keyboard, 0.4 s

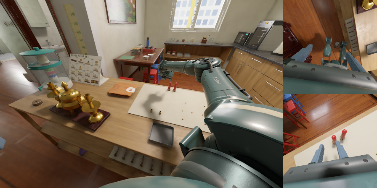R 227 380 739, 37 76 53, 82 0 -58, 39. L -299 163 44, 0 100 0, 80 0 60, 110. Base. Head -37 36. Camera 518, 0 59 81, 100 0 0

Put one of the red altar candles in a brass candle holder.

R> d37 f8 w22 i2 e2 l2
